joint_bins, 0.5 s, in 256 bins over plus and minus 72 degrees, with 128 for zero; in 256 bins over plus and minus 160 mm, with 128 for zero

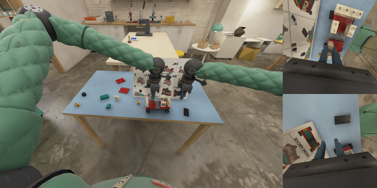R joints 88 55 -90 125 -93 89 -16, 626 -213 92, 0 0 -100, -100 8 0, 29. L joints 110 26 -113 121 99 -69 6, 595 -21 103, 0 0 -100, -99 -12 0, 14. Torso joints 557. Base. Head 6 43. Camera 145 6 541, 72 8 -69, 11 -99 0

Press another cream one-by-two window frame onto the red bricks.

128 128 128 128 128 128 128 68 126 128 127 128 126 129 129 1 128 128 128 128 128 128
